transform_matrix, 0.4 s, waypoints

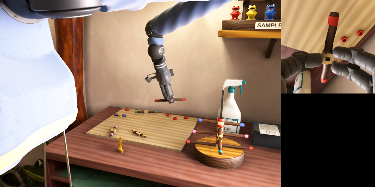R 838 -190 156, 33 -16 -93, 84 51 21, 15, tips 0 -20 159, 15 17 160, -15 17 160. Base. Camera -331 -591 524, 87 42 -27, 43 -90 0
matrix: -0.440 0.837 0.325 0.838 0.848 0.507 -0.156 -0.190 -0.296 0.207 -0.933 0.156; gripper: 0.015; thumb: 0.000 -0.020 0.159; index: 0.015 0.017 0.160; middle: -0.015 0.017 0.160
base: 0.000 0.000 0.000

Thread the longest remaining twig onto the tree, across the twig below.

matrix: -0.674 0.653 0.347 0.806 0.678 0.732 -0.061 -0.233 -0.294 0.194 -0.936 0.209; gripper: 0.000; thumb: 0.000 -0.017 0.157; index: 0.015 0.014 0.159; middle: -0.015 0.014 0.159
